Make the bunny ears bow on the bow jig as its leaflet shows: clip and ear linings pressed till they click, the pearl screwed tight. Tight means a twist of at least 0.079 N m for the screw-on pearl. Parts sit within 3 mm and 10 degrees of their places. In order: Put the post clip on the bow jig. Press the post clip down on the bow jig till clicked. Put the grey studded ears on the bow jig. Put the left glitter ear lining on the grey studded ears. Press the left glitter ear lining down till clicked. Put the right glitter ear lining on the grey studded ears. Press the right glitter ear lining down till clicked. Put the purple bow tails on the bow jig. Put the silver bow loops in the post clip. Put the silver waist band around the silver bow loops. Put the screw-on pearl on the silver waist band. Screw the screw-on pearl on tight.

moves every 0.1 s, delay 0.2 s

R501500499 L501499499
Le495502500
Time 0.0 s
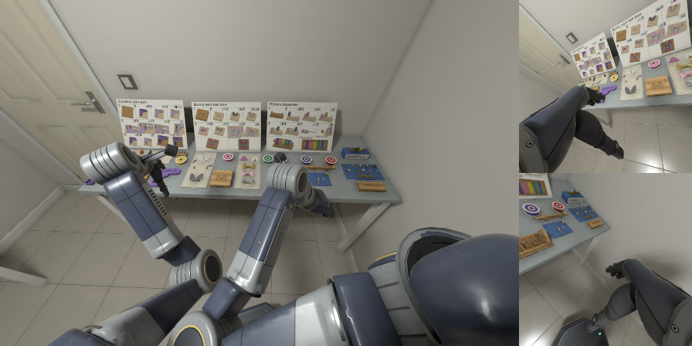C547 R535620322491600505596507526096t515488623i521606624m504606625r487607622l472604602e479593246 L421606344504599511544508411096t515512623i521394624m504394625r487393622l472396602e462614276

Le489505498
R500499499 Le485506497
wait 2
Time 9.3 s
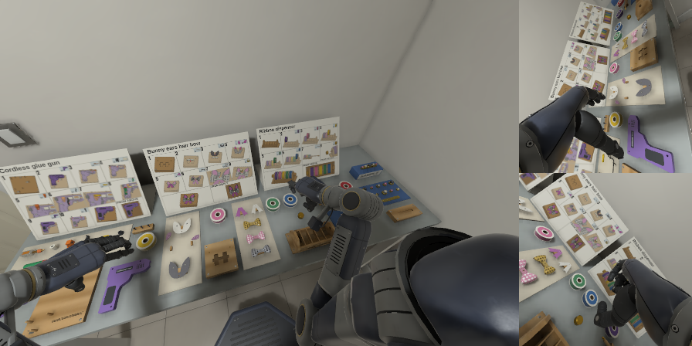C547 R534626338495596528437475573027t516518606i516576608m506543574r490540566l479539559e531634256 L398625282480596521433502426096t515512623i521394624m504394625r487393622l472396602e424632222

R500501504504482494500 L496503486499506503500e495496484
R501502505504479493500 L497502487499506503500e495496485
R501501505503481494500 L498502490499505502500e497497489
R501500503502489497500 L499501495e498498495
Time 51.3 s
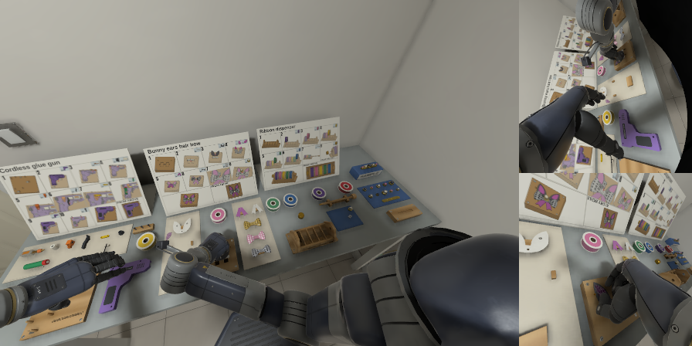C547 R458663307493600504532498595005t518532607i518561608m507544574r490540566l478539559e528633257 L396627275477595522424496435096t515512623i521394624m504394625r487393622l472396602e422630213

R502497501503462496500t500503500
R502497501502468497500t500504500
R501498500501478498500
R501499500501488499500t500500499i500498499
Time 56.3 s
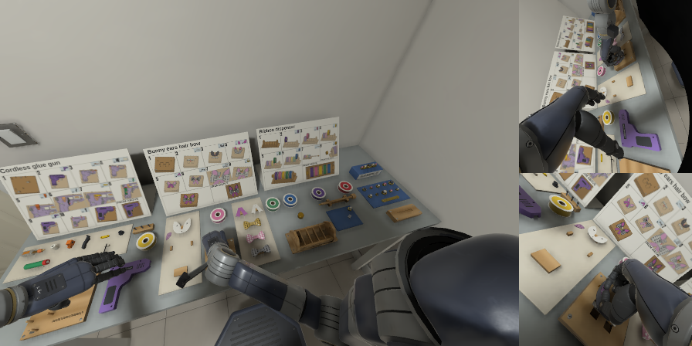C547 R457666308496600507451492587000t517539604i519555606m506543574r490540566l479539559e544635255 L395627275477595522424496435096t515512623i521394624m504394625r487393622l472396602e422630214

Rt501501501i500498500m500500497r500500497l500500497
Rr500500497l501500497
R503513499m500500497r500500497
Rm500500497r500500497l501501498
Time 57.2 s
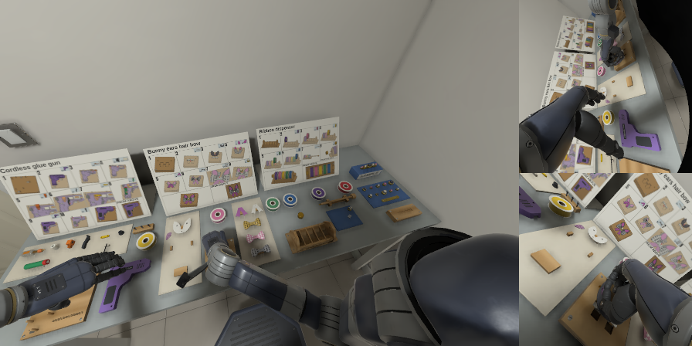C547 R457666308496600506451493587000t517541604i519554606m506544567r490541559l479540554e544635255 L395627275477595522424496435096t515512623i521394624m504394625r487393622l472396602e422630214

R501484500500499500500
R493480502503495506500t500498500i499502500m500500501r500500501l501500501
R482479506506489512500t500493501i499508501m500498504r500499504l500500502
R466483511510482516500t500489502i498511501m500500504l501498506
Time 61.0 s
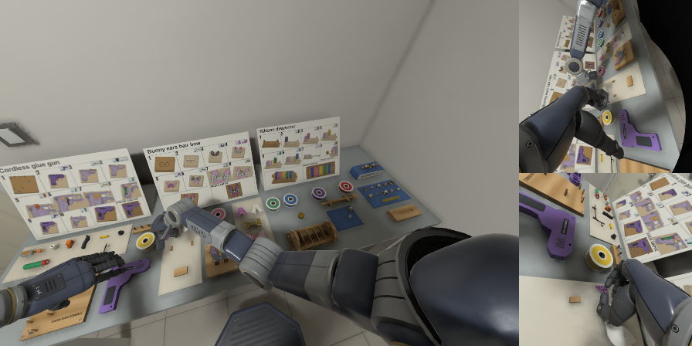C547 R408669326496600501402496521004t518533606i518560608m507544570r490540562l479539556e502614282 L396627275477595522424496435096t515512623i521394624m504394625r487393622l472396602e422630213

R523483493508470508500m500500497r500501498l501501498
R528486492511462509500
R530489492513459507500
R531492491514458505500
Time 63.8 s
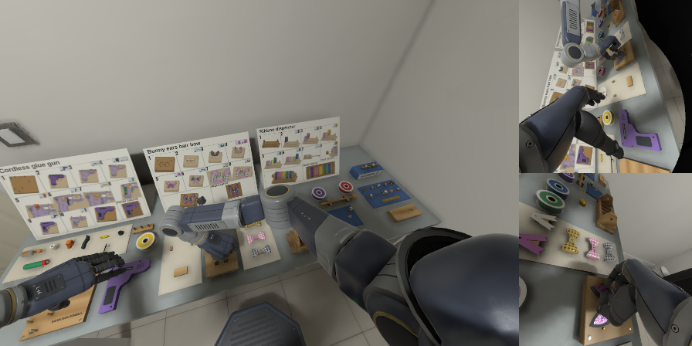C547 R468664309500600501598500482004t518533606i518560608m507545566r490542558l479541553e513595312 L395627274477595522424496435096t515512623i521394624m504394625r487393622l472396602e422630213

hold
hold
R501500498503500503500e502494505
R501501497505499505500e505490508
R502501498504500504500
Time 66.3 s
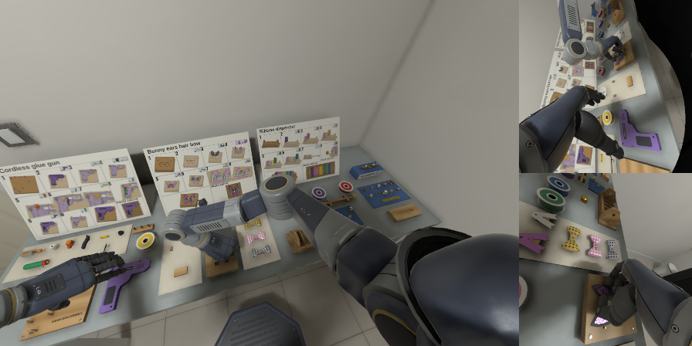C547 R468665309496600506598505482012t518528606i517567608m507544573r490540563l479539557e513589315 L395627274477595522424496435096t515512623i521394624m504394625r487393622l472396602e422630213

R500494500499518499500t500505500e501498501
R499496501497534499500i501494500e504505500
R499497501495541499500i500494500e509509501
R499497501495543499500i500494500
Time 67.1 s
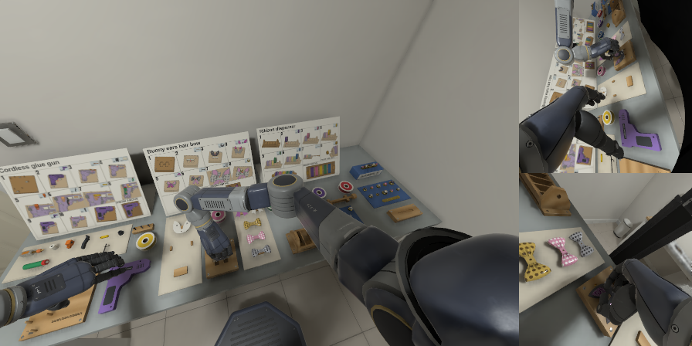C547 R466662309501600499553499415001t517534607i518556608m507544574r490540566l478539559e521593317 L396627274477595522424496435096t515512623i521394624m504394625r487393622l472396602e422630213

R500498500498522499500t500500499i500498499
R501499499499513500500t500501498i501496498m500500497r500500497l501501498
R501499500500506501500t500499499i500499499m499500500r501500500l501500500
R501500500500502500500t500502499i500498499m500500499r500500499l500500499
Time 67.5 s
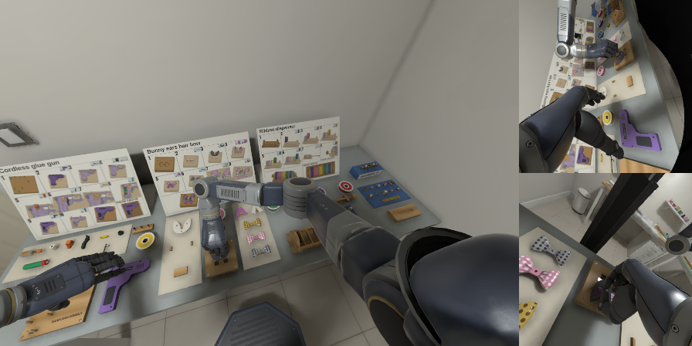C547 R466661309501600494511494401000t518537606i519555608m507544573r490540565l479539559e529596318 L395627274477595522424496435096t515512623i521394624m504394625r487393622l472396602e422630213

R501500499500501500500t500501501i500502501m500500502r500500502l500500501
Rl500500501
hold
hold
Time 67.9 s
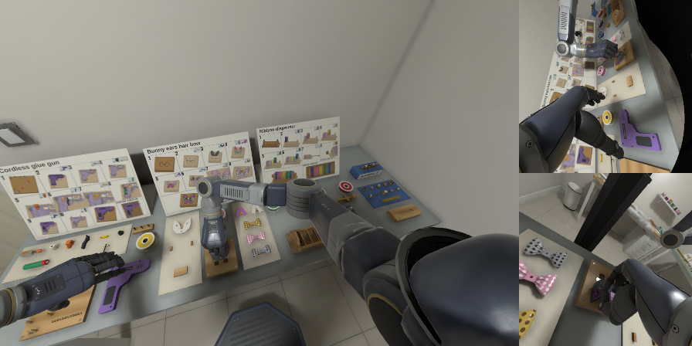C547 R465661310501600494509494401000t518538606i519555608m507544574r490540566l479539559e530597318 L395627274477595522424496435096t515512623i521394624m504394625r487393622l472396602e422630213

R504505500
R506509500
R505509500
R502506499
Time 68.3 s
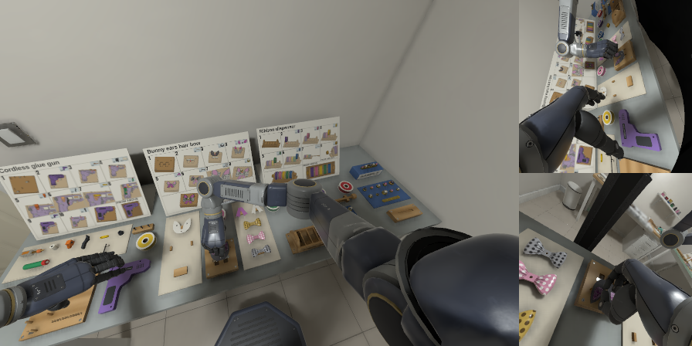C547 R466662310501600494509494401000t518538606i519555608m506544574r490540566l479539560e530598317 L395627274477595522424496435096t515512623i521394624m504394625r487393622l472396602e422630213

R501504499
R501503499
R501502499
R501503499i499501500
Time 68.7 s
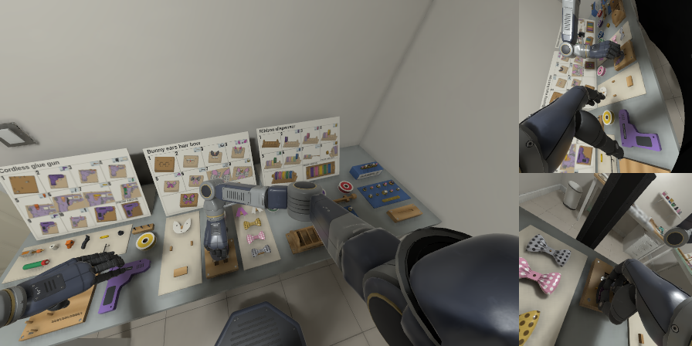C547 R467665310501600494509494401000t518538606i519555608m506544574r490540566l479539560e530599317 L395627274477595522424496435096t515512623i521394624m504394625r487393622l472396602e422630213

R501506500
R501509499
R501512499t500499501
R501513499t500501500i500498500m500500499r500500498l500500499
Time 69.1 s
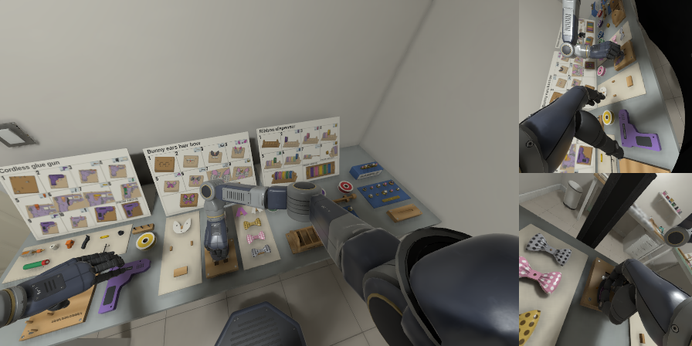C547 R467666310501600494509494401000t518539605i519556606m507544574r490540566l479539560e530599317 L395627275477595522424496435096t515512623i521394624m504394625r487393622l472396602e422630213

R501513499m500500497r500500497l501500497
hold
Rm500500497r500500497l501500497
Rm500500497r500500497l500500497
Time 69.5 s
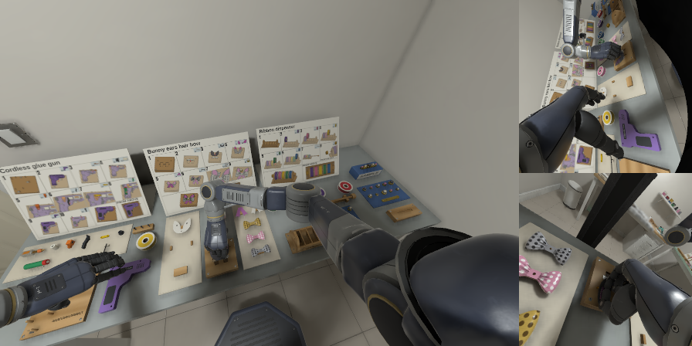C547 R466667310500600494509494401000t518540602i519555604m507544572r490540564l479539558e529599317 L395627275477595522424496435096t515512623i521394624m504394625r487393622l472396602e422630214

hold
Rm500500497r500500497l500501498
R501510501
R501503501m500500497r500501498l500501499
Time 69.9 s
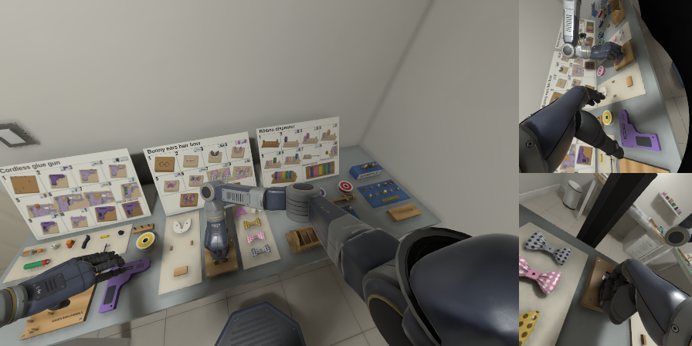C547 R466667310500600494509494401000t517541602i519554604m507544568r490540560l479540554e529599317 L395627275477595522424496435096t515512623i521394624m504394625r487393622l472396602e422630214

R501495501e502495503
R501489501l500501499
R502485500501501501500r499501499
R504481504505505504500t500496502i499504501m500500502r500500501l500500501
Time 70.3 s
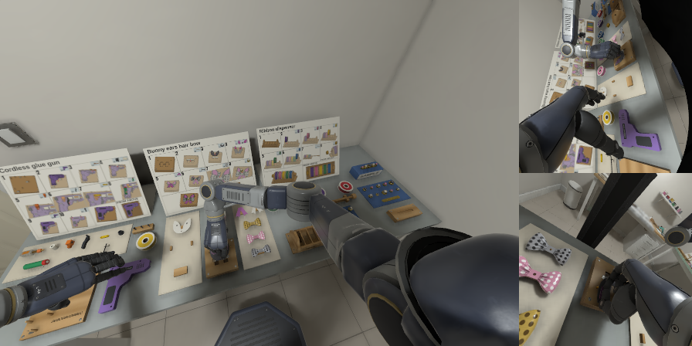C547 R467664310501600494509494401000t517540604i519554606m507544566r490541559l479540553e530598317 L395627275477595522424496435096t515512623i521394624m504394625r487393622l472396602e422630213

R506479510509512508500t499489501i498512501m500498504r500500504l501498503
R510483520512521513500t500485502i498517501m500500507r500499504l501497504
R512487528514529517500l501498503e565511493
R513490534510535518500t500491502m499501504r500500502l500500502e563516483
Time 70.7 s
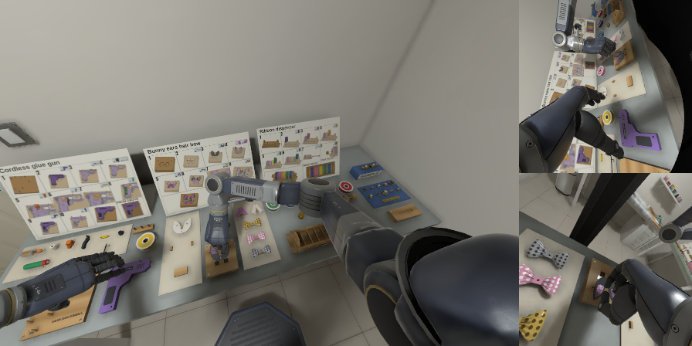C547 R469657316490599508490507401008t517530606i518565607m507543570r490541562l479539556e546599319 L396627274477595522424496435096t515512623i521394624m504394625r487393622l472396602e423630213

R513492538504537517500t500496500r500500502l500500502e552520475
R513496541496538512500r500500502e533518477
R512498543488538506500m500500501r500500502e516511485
R510502543483537499500r500500502l500501501e501502498
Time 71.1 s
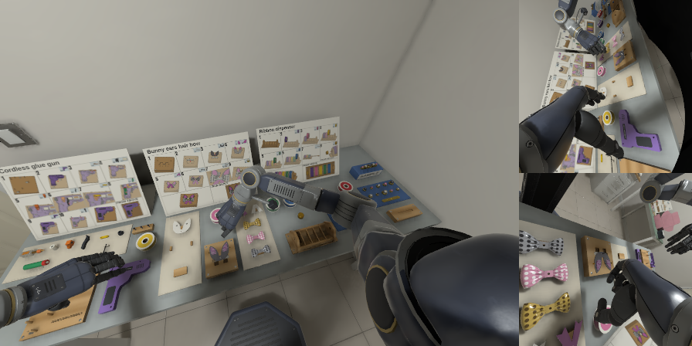C547 R474653335478595524432502427020t517523607i517572608m506544574r490540564l479538558e567606310 L395627275477595522424496435096t515512623i521394624m504394625r487393622l472396602e422630213

R508506540480535494500e492494508
R506510532482529491500
R505513524486521491500
R502513512493512494500
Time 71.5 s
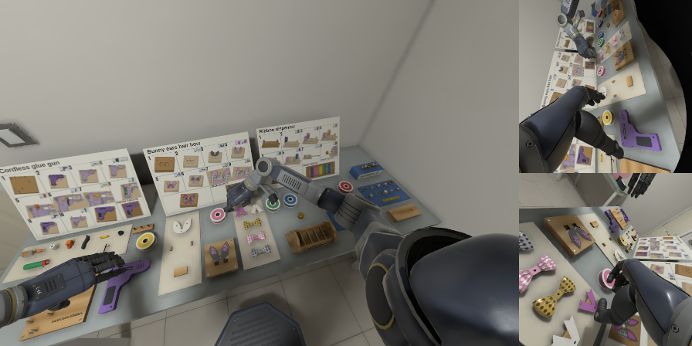C547 R478656349492600506407495464020t517522607i517572608m506544574r490540566l479539559e565605311 L395627274477595522424496435096t515512623i521394624m504394625r487393622l472396602e422630213

R501511503
R501507499
hold
R500500499500500500500
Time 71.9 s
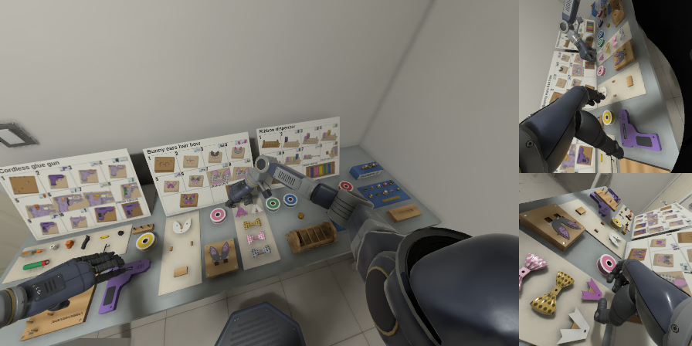C547 R479661353498600500403498474020t517522607i517572608m506544574r490540566l479539559e562604313 L395627274477595522424496435096t515512623i521394624m504394625r487393622l472396602e422630213

hold
hold
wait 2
R501507499
R500514499
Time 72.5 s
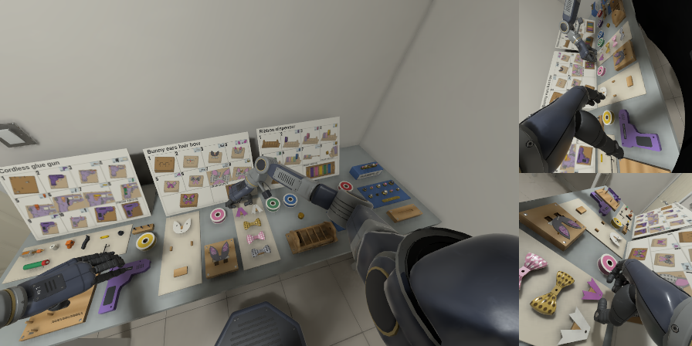C547 R479661353498600500403498474020t517522607i517572608m506544574r490540566l479539559e562604313 L395627274477595522424496435096t515512623i521394624m504394625r487393622l472396602e422630213

R500515498
R500513499
R500511499
R500508499t500504500i500496500
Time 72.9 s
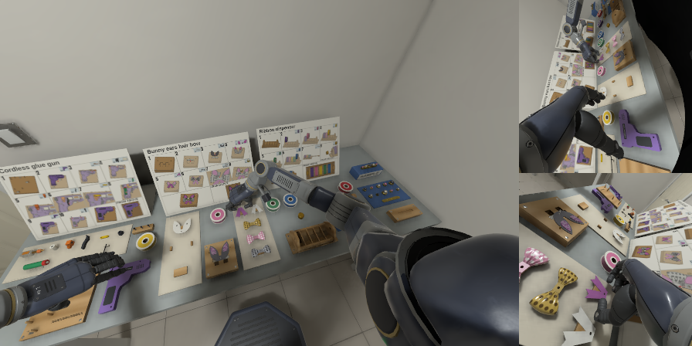C547 R478667352498600499403498474020t517522607i517572608m506544574r490540566l479539559e560606311 L395627274477595522424496435096t515512623i521394624m504394625r487393622l472396602e422630213

Rt500505500i500495500
Ri500495500
Ri501495500
Rt500499500i501495500
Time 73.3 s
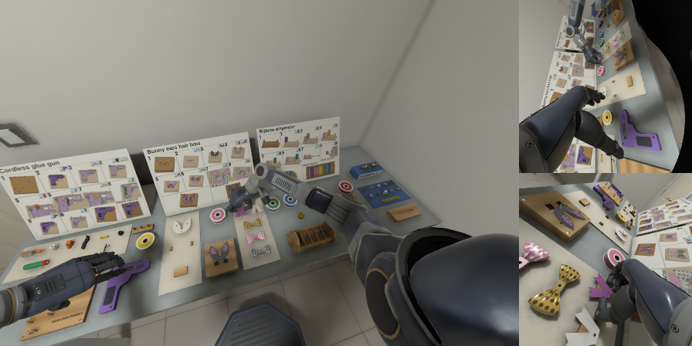C547 R478669352498600499403498474013t517527607i517567608m506544574r490540566l479539559e559607311 L395627274477595522424496435096t515512623i521394624m504394625r487393622l472396602e422630213

R501500499i500499499
Rt500502498i500498498m500500498r500500498l500500499
Rm500500497r500500497l501500497
R501499499t500504499i500496499m500500497
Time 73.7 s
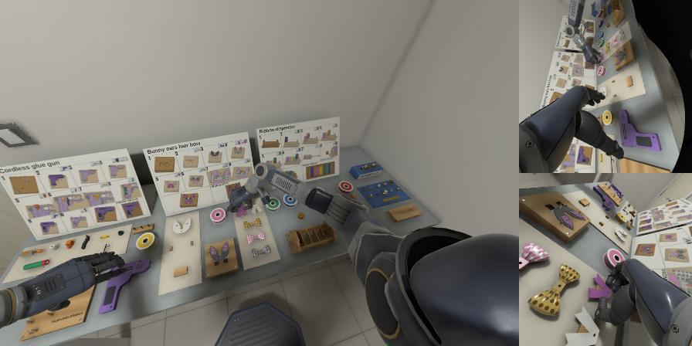C547 R478669352498600500403498474013t517526606i518565607m506544574r490540566l479539559e559607311 L395627274477595522424496435096t515512623i521394624m504394625r487393622l472396602e422630213

R501496499m500500497r500500497l501500497
R500492499m500500497r500500497
R500485498501501501500m500500497l500501498
R500480494502500503500e512497499
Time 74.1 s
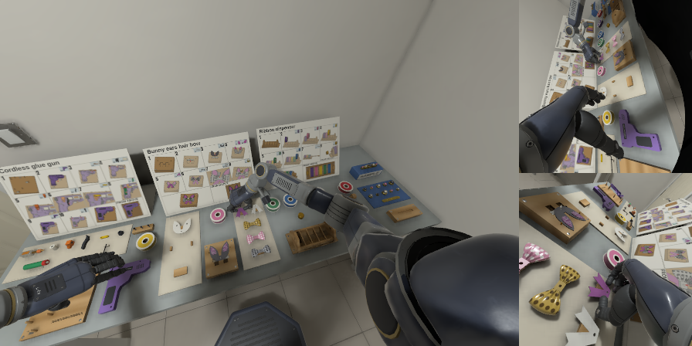C547 R478668352498600499403498474012t517527606i517565608m506544570r490540562l479539556e560607311 L395627274477595522424496435096t515512623i521394624m504394625r487393622l472396602e422630213

R497478478508499508500m500500498r500501499e525508486
R494478462514498513500
R491481449515498514500
R488486443514498512500i501495498r499501499
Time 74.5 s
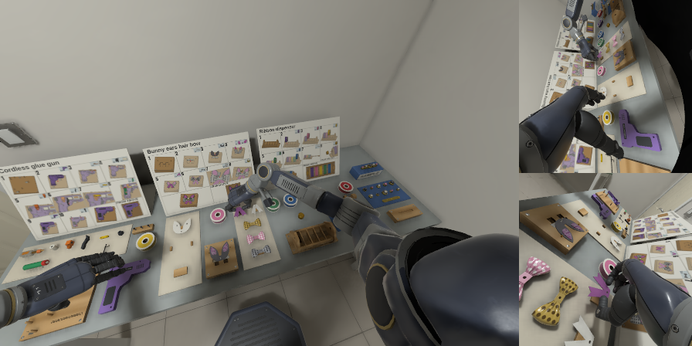C547 R476659344487598511404490472012t517527607i517565608m506544567r490541560l479540554e570611304 L395627274477595522424496435096t515512623i521394624m504394625r487393622l472396602e422630213

R484491442506497506500e508518469
R483494443496496498500
R484500447484496488500
R485505452474496481500
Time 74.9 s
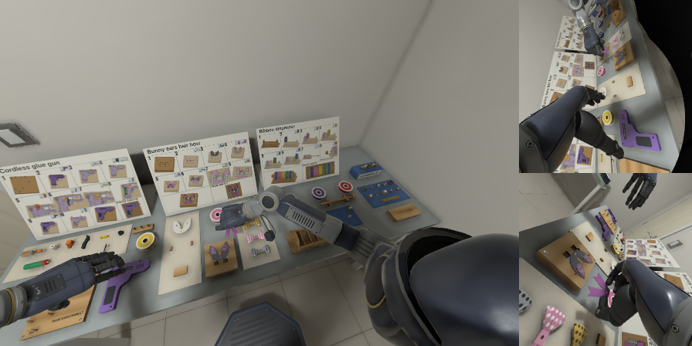C547 R468655317480597516407486467012t517528607i518565608m506544567r490542560l479540554e574620291 L395627275477595522424496435096t515512623i521394624m504394625r487393622l472396602e422630214

R488510463473497481500
R492512473478498485500
R497512484487499491500
R500511492495499497500t500501499i500497499r500500499l500500499
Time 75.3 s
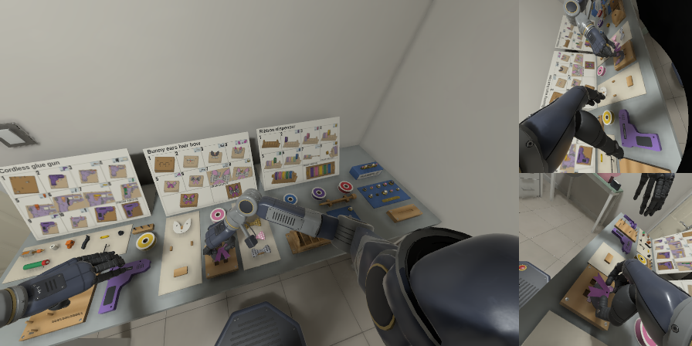C547 R465659301505598481406498466012t517528607i518565608m506544567r490542560l479540554e561616302 L395627274477595522424496435096t515512623i521394624m504394625r487393622l472396602e422630213

R501507497
hold
hold
R501500500
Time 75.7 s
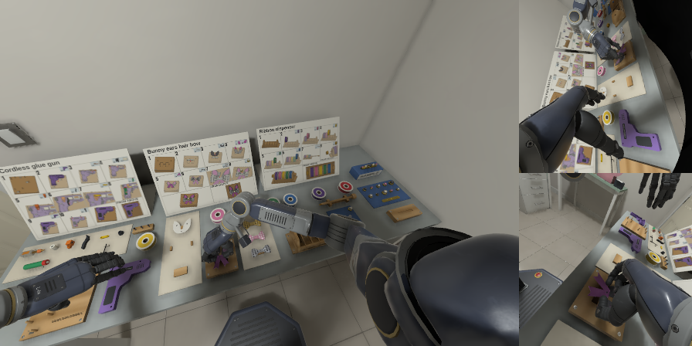C547 R464662300506597479406498466012t517528606i517565608m506544567r490541559l478540553e559617302 L395627275477595522424496435096t515512623i521394624m504394625r487393622l472396602e422630213

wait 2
R500501500501500503500
R500502501502499506500
R501503501501499505500
R501503499
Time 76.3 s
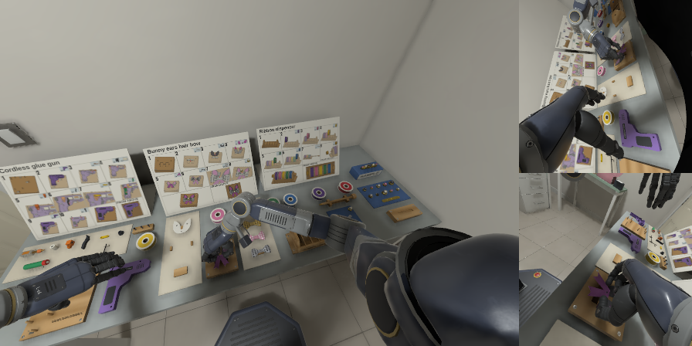C547 R464663300503598479406496466012t517528606i517565608m506544567r490541559l478540553e560618300 L395627275477595522424496435096t515512623i521394624m504394625r487393622l472396602e422630213

R501502499
R502501500
R502501499
R501500498
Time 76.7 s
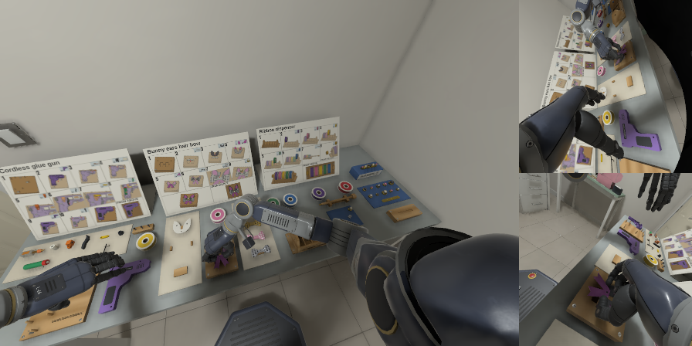C547 R464664300500598480407493465012t518528606i517565608m506544567r490541559l478540553e560619299 L395627275477595522424496435096t515512623i521394624m504394625r487393622l472396602e422630213

R501500498501500501500e502498502
R501500498502500501500e502499502
R501501498503500501500
R501502499505500501500
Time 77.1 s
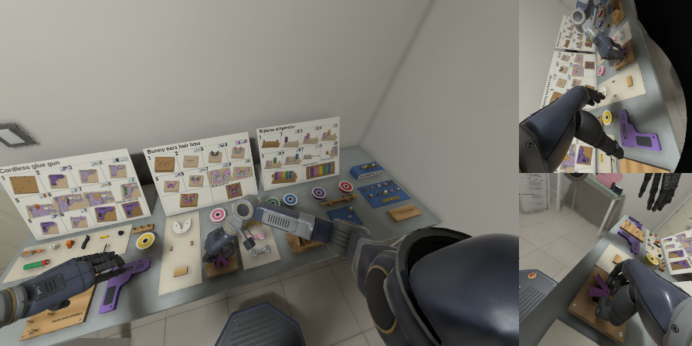C547 R464664300499598481407493465012t517528606i517565608m506544567r490541559l478540553e561618299 L395627275477595522424496435096t515512623i521394624m504394625r487393622l472396602e422630213

R501503499508499502500
R501504499510500503500
R501503498509500503500
R501502498508500502500
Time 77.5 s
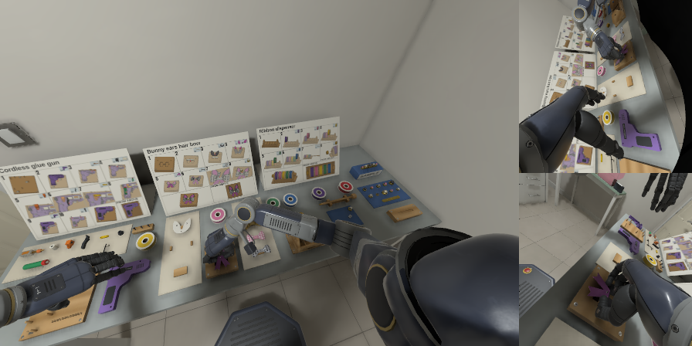C547 R464665300497599490407494464012t517528606i517565608m506544567r490541559l478540553e563620296 L395627275477595522424496435096t515512623i521394624m504394625r487393622l472396602e422630213

R501501499506500501500
R501500499504500501500
hold
hold
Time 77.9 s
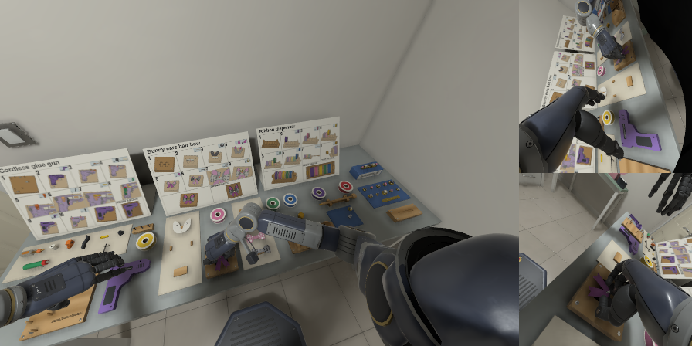C547 R464666300495600501407495464012t517528606i517565608m506544567r490541559l478540553e565621294 L395627275477595522424496435096t515512623i521394624m504394625r487393622l472396602e422630213

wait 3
Ri500498499
Rt499500500i500499500
Rt500498500i500502500
Rt500497501i500503500
Rt500497500
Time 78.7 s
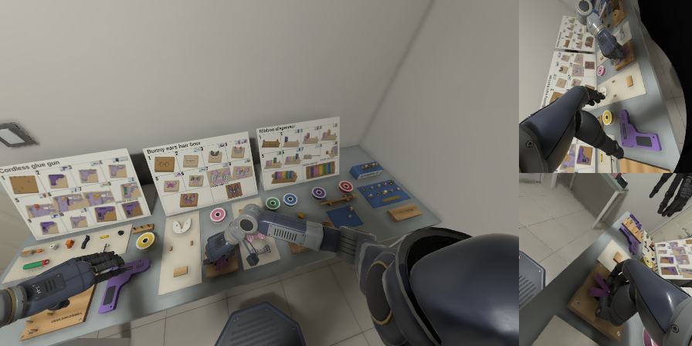C547 R464666300495600502407495464012t517527606i517565608m506544567r490541559l478540553e565621294 L395627275477595522424496435096t515512623i521394624m504394625r487393622l472396602e422630213

hold
R501497500
R501490499t500499500
R506484500502506503500t500501500i500499499m500500507r500499507l501499506
